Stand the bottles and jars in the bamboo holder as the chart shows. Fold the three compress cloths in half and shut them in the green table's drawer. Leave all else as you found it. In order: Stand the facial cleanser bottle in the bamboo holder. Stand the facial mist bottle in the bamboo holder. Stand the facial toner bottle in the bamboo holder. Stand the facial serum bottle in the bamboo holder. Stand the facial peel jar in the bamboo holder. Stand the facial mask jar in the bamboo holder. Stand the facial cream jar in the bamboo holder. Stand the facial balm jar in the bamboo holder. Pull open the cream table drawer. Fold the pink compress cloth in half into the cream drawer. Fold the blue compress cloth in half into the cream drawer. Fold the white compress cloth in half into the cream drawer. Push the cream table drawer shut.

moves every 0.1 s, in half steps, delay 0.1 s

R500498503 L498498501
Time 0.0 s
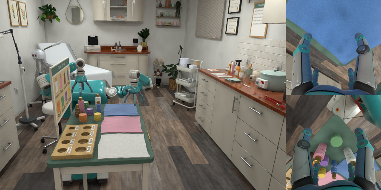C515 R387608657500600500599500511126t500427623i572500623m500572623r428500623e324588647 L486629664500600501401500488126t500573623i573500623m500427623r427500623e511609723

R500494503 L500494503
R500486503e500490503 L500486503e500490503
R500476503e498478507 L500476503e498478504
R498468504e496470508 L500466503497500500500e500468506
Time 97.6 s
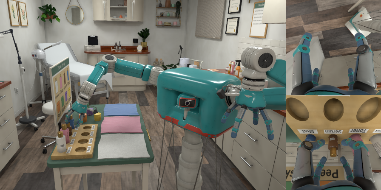C515 R406617537456590493446468422058t500464623i535500623m500536623r464500623e448546606 L583564410500600501434500575126t500573623i573500623m500427623r427500623e646543426

R510480502
R504490502
hold
hold
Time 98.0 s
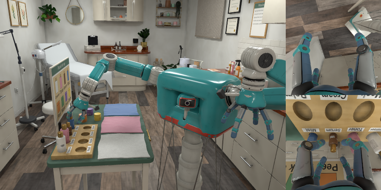C515 R408613538456590494446468422058t500464623i535500623m500536623r464500623e449544608 L583564410500600501434500575126t500573623i573500623m500427623r427500623e646543426

R505494509t500496500i504500500m500504500r496500500
R510490518502500499500t500490500i510500500m500510500r490500500
R517486533502500496500
R521482547502500493500
R528476565501500492500e520478561
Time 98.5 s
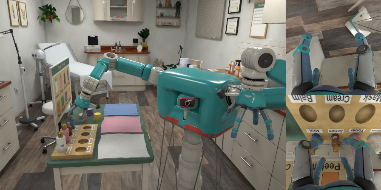C515 R411611542458591494445470422075t500455623i543500623m500543623r456500623e450542614 L583564410500600501434500575126t500573623i573500623m500427623r427500623e646543426

R530474576501500489500e525480570
R526478580501500489500
R514486582503500487500
R500494584503500487500
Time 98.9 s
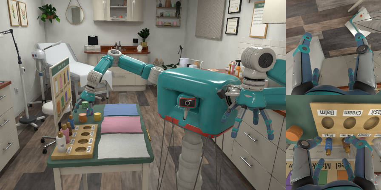C515 R416607558465594495443475422078t500454623i545500623m500545623r455500623e456540630 L584564410500600501434500575126t500573623i573500623m500427623r427500623e646543426

R488500586503500487500
R481504586501502489500
R475508586502502490500
R474510584502500490500
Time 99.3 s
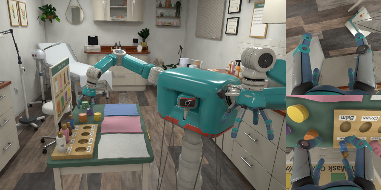C515 R414608577474596496441481422078t500454623i545500623m500545623r455500623e462541642 L583564410500600501434500575126t500573623i573500623m500427623r427500623e646543426

R474514582504500489500
R475522573502500490500
R478532560501500492500
R484538540500500494500
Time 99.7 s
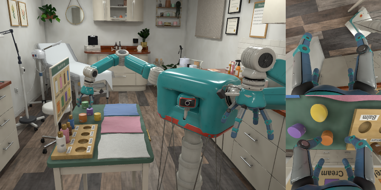C515 R409612593481598498440486421078t500454623i545500623m500545623r455500623e466542647 L583564410500600501434500575126t500573623i573500623m500427623r427500623e646543426

R489542517
R492536506
R494524502
R497510500
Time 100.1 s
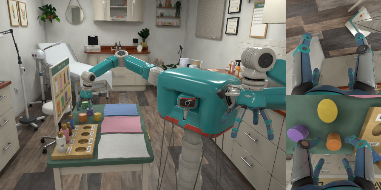C515 R406620597483598498440488421078t500454623i545500623m500545623r455500623e465543646 L583564410500600501434500575126t500573623i573500623m500427623r427500623e646543426

R502502499
hold
hold
hold
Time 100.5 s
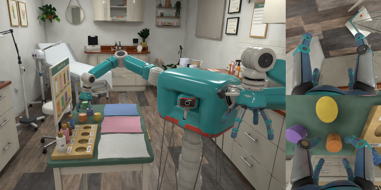C515 R406622597482598498439488421078t500454623i545500623m500545623r455500623e464544645 L583564410500600501434500575126t500573623i573500623m500427623r427500623e646543426

R497518500
R493540498
R490550498
R490546498e482506476
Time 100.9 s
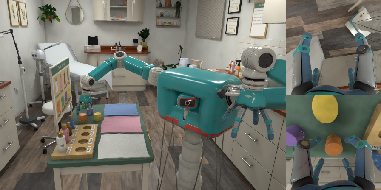C515 R405629596482598498440488421078t500454623i545500623m500545623r455500623e462546643 L583564410500600501434500575126t500573623i573500623m500427623r427500623e646543426

R496526498e489502483
hold
hold
hold
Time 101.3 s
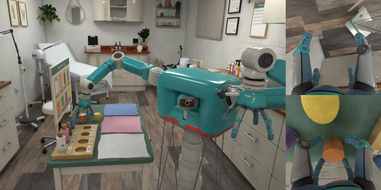C515 R404633596482598498440488421078t500454623i545500623m500545623r455500623e460546641 L584564410500600501434500575126t500573623i573500623m500427623r427500623e646543426

Rt500504500i496500500m500496500r504500500
Rt500505500i495500500m500495500r505500500
Rm500495500r505500500
Rt500505500i495500500m500495500r505500500
Rt500505500i495500500m500495500r505500500
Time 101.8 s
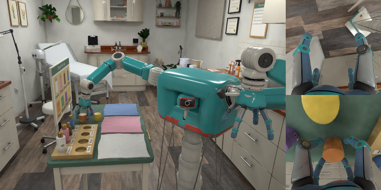C515 R404633596482598498440488421068t500459623i541500623m500541623r459500623e460546641 L583564410500600501434500575126t500573623i573500623m500427623r427500623e646543426

Rt500505500i495500500m500495500r505500500
Rt500506500i495500500m500495500r505500500
Rt500506500i495500500m500495500r505500500
Rt500506500i495500500m500495500r505500500
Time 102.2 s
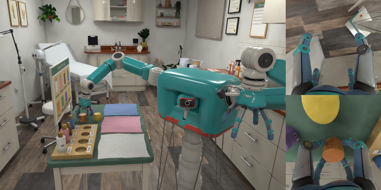C515 R404632596482598498440488421057t500465623i536500623m500536623r464500623e460546641 L583564410500600501434500575126t500573623i573500623m500427623r427500623e646543426

Rt500506500i495500500m500495500r505500500
Rt500506500i495500500m500495500r505500500
Rt500501500i495500500m500499500r505500500
Rt500502499i498500499m500498499r502500499
Rt500507498i492500498m500491498r508500498
Rt500512496i486500495m500485495r514500495
Rt500514495i482500494m500481494r518500494
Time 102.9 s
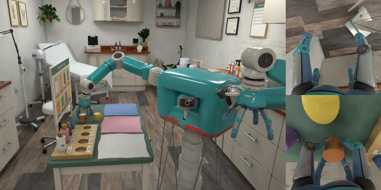C515 R404633596482598498440488421047t500471623i530500623m500532623r469500623e460546641 L583564410500600501434500575126t500573623i573500623m500427623r427500623e646543426

Ri483500494
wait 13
R501488502
R503476500
R507462496
R514454488500498500500
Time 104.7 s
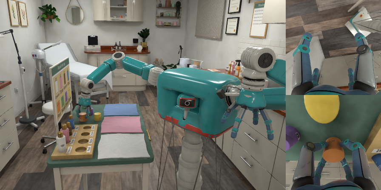C515 R404630596482598498440488421047t500471623i529500623m500532623r469500623e461545642 L583564410500600501434500575126t500573623i573500623m500427623r427500623e646543426

R527456470500496500500
R541464453500494500500
R554474439500492500500
R557482431500492500500
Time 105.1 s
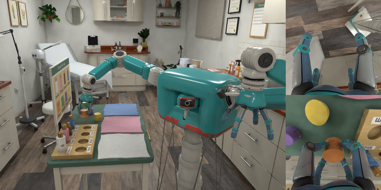C515 R409622590482598497442487420047t500471623i529500623m500531623r469500623e462543643 L583564410500600501434500575126t500573623i573500623m500427623r427500623e646543426

R551486424500492500500
R540490420500490500500
R530494415499490498500
R522496411499490498500e468498433
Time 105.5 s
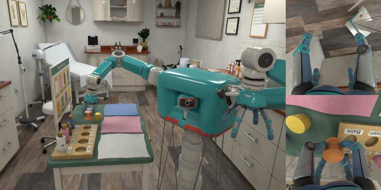C515 R420620574482598496447487416047t500471623i529500623m500531623r469500623e459543637 L583564410500600501434500575126t500573623i573500623m500427623r427500623e646543426

R515496409500492500500e468496425
R514496408500492500500i484501494m499482494r517501494e472496419
R514496408500492500500i484501494m499482494r517501494e476502421
R514496408500490500500i484501494m499482494r517501494e480504420
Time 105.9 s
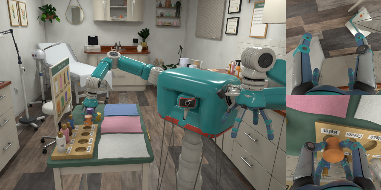C515 R423620554483598495452488413047t500471623i529500623m500531623r469500623e452542621 L583564410500600501434500575126t500573623i573500623m500427623r427500623e646543426

R512498409500490500500i484501494m499482494r517501494
R512496409498490501500i484501494m499482494r517501494
R514496408498492501500i484501494m499482494r517501494
R514496408500492500500i484501494m498482494r517501494
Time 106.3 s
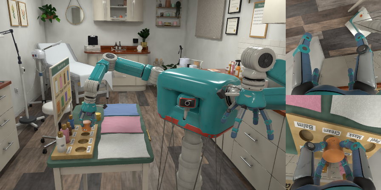C515 R426620531484598494460488409047t500471623i529500623m500531623r469500623e448544599 L583564410500600501434500575126t500573623i573500623m500427623r427500623e646543426

R512498409500490500500i484501494m498482494r517501494
R511498410498490501500i484501494m498482494r517501494
R506500411498492501500i484501494m498482494r517501494e513512413
R502506415500492500500i484501494m498482494r517501494
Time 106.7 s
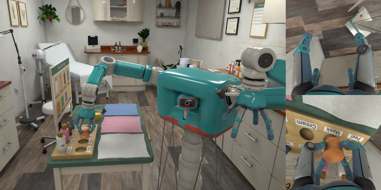C515 R428620514484598493465488407047t500471623i529500623m500531623r469500623e449547586 L583564410500600501434500575126t500573623i573500623m500427623r427500623e646543426

R498512429500492500500i484501494m498482494r517501494
R496516451i484501494m498482494r517501494
R496518477498498501500i484501494m498482494r517501494
R499518493i484501494m498482494r517501494
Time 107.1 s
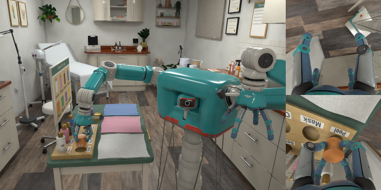C515 R427623499485599493470489405047t500471623i529500623m500531623r469500623e452552570 L583564410500600501434500575126t500573623i573500623m500427623r427500623e646543426

R500510500i484501494m498482494r517501494
Ri484501494m498482494r517501494
Ri484502494m498482494r517501494
Ri484502494m498482494r517502494
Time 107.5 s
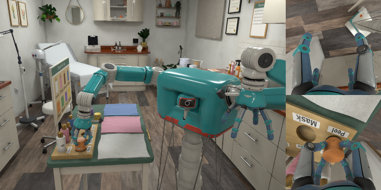C515 R427626497484598492470488405047t500471623i529500623m500531623r469500623e452554569 L583564410500600501434500575126t500573623i573500623m500427623r427500623e646543426

Ri484502494m498482494r517502494
Ri484502494m498482494r517502494
Ri484502494m498482494r517502494
Ri484502494m498482494r517502494
Ri484502494m498482494r517502494
R500500500i484502494m498482494r517502494
R500506500i484502494m498482494r517502494
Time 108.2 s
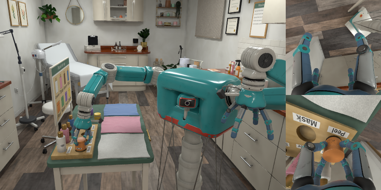C515 R427626497484598492470488405047t500471623i529500623m500531623r469500623e452554569 L583564410500600501434500575126t500573623i573500623m500427623r427500623e646543426

R500508500i484502495m498482494r517502494
R501506502i484502495m498482494r517502494
R503506500i484502495m498482494r518502494
R503506500t500512496i484502494m498481494r517502494
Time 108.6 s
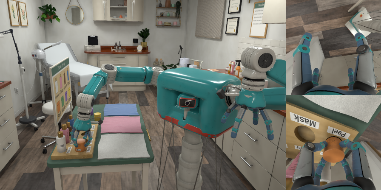C515 R427628497484598492470488405047t500471623i529500623m500531623r469500623e452555569 L583564410500600501434500575126t500573623i573500623m500427623r427500623e646543426

R501506502i484502494m498481494r517502494
R501506502i484502494m498481494r517502494
R501506502i484502494m498482494r517502494
R501506502i484502494m498482494r517502494
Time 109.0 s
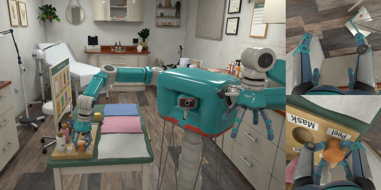C515 R427630497484598492470488405047t500471623i529500623m500531623r469500623e452556569 L583564410500600501434500575126t500573623i573500623m500427623r427500623e646543426

R501504502i484502494m498482494r517502494
R501504502i484502494m498481493r518502494
R501504502i484502494m498481493r518502494
R501496502i485502494m497482494r517502494
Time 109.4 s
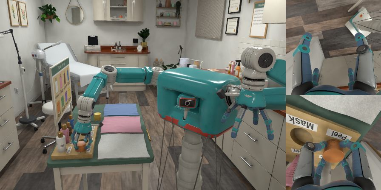C515 R427631497484598492470488405047t500471623i529500623m500531623r469500623e452557568 L584564410500600501434500575126t500573623i573500623m500427623r427500623e646543426

Ri485502495m497482494r517502494
Ri485502495m497482494r518502494
Ri485502495m497482494r518502494
Ri485502495m497482494r518502494
Ri485502495m497482494r518502494
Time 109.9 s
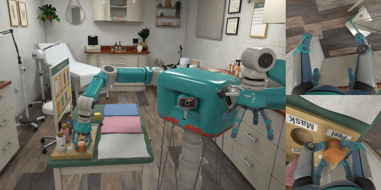C515 R427631497484598492470488405047t500471623i529500623m500531623r469500623e452557568 L583564410500600501434500575126t500573623i573500623m500427623r427500623e646543426

Rt500511497i486502496m498484495r516502495
Rt500505498i494501498m499493498r507501498
Rt500499500i501500500m500501500r499500500
Rt500498500i502500500m500502500r498500500
Rt500497500i503500500m500503500r497500500
Rt500496500i504500500m500503500r497500500
Rt500490500i509500500m500509500r491500500
Rt500488500i512500500m500511500r489500500
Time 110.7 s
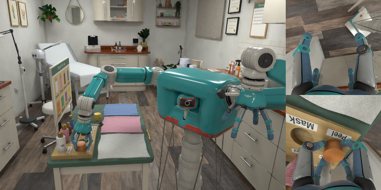C515 R427631497484598492470488405055t500467623i533500623m500535623r465500623e452557568 L583564410500600501434500575126t500573623i573500623m500427623r427500623e646543426

Rm500509500r491500500
Rm500505500
hold
hold
hold
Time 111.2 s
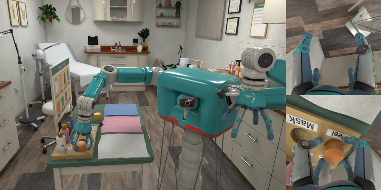C515 R427631497484598492470488405075t500456623i544500623m500545623r456500623e452557568 L583564410500600501434500575126t500573623i573500623m500427623r427500623e646543426

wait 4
R504482502
R507462505
R509446505
R509444505
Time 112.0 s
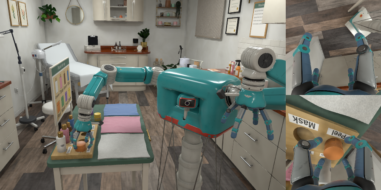C515 R427626498484598492470488405075t500456623i544500623m500545623r456500623e452554570 L583564410500600501434500575126t500573623i573500623m500427623r427500623e646543426

R507460505
hold
hold
hold
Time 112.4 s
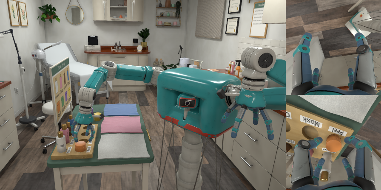C515 R428620498484598492470488405075t500456623i544500623m500545623r456500623e452551571 L583564410500600501434500575126t500573623i573500623m500427623r427500623e646543426

R501496510t500498500i501500500m500501500r498500500
R501492523500502500500
R501488538500506500500t500499500r499500500
R501484554500508500500i501500500
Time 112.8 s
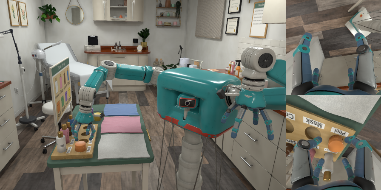C515 R428619501484598492469488406077t500454623i545500623m500545623r455500623e451550573 L583564410500600501434500575126t500573623i573500623m500427623r427500623e646543426

R501480572500508500500e488472567
R499476587500510500500e490470581
R501476591500512500500e494474586
R498480591500512500500e498478585
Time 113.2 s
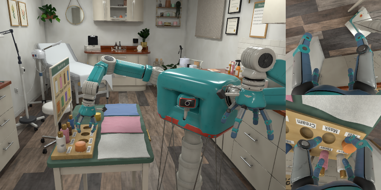C515 R428616517484598493462487408077t500454623i545500623m500545623r454500623e449545587 L583564410500600501434500575126t500573623i573500623m500427623r427500623e646543426

R495484590502510499500
R491486591502510499500
R489490593500512500500
R486494592500512500500
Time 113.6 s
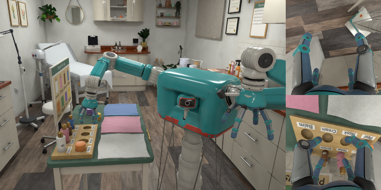C515 R427613537483598495455488412078t500454623i545500623m500545623r454500623e449541606 L583564410500600501434500575126t500573623i573500623m500427623r427500623e646543426

R485496591500510500500
R483498592502510499500
R485498591502512499500
R485498591500512500500
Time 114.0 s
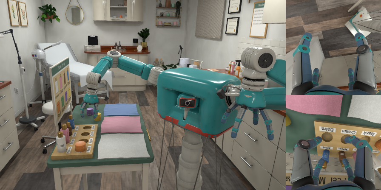C515 R423613559483599496447488416078t500454623i545500623m500545623r454500623e454541627 L583564410500600501434500575126t500573623i573500623m500427623r427500623e646543426

R483498592500512500500
R483498592500512500500
R482496591500510500500
R482496591500510500500
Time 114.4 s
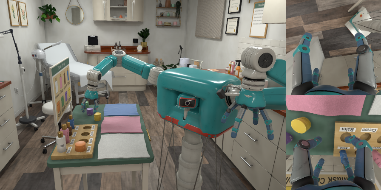C515 R420613576483598497441487421078t500454623i545500623m500545623r454500623e460542638 L583564410500600501434500575126t500573623i573500623m500427623r427500623e646543426

R483498592500512500500
R485498591500512500500
R484498589500512500500
R482498591503510500500
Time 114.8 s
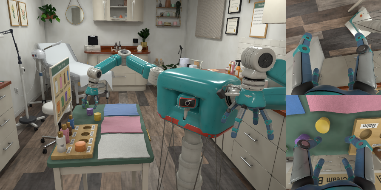C515 R416613598483598499433487427078t500454623i545500623m500545623r454500623e471542652 L584564410500600501434500575126t500573623i573500623m500427623r427500623e646543426

R481498592503510500500
R481496592500512500500
R478496589500512500500
R474496587500512500500e521508519
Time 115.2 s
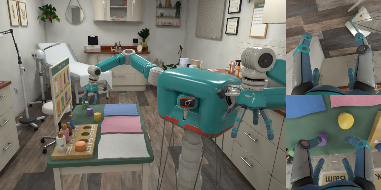C515 R412612618483598501428488432078t500454623i545500623m500545623r454500623e478541658 L584564410500600501434500575126t500573623i573500623m500427623r427500623e646543426

R470496588500512500500
R465496586500510500500
R465496586500510500500
R464496585501512502500
